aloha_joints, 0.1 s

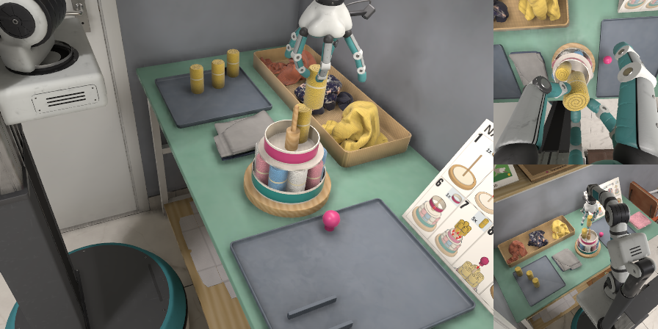R joints 24 30 88 0 63 125, 598 -233 1132, 0 1 -100, -86 -52 0, 37, tips 0 -26 146, 90 -29 145, 16 22 146, -16 22 146, -89 -29 145. Torso joints 783. Base. Camera 91 -933 1574, 34 69 -65, 91 -42 3
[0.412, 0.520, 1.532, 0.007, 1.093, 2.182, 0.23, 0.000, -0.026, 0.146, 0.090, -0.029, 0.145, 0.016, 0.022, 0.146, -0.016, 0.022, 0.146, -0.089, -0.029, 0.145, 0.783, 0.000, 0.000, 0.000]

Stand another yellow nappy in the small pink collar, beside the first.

[0.422, 0.543, 1.543, 0.002, 1.057, 2.175, 0.14, 0.000, -0.022, 0.144, 0.090, -0.029, 0.145, 0.013, 0.018, 0.144, -0.013, 0.019, 0.145, -0.089, -0.029, 0.145, 0.783, 0.000, 0.000, 0.000]
